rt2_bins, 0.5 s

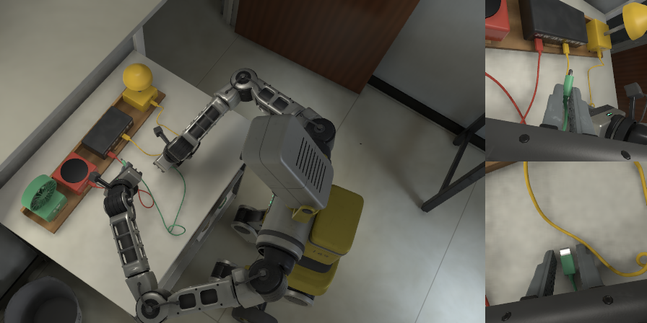R 497 -92 16, 36 -9 -93, -24 -97 0, 28. L 558 25 139, 30 -72 -62, -46 -68 57, 10. Base. Camera 167 491 1516, 5 -42 -91, -93 -36 12

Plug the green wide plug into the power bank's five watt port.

0 125 132 137 128 128 128 255 134 135 128 134 128 131 254 128 128 128
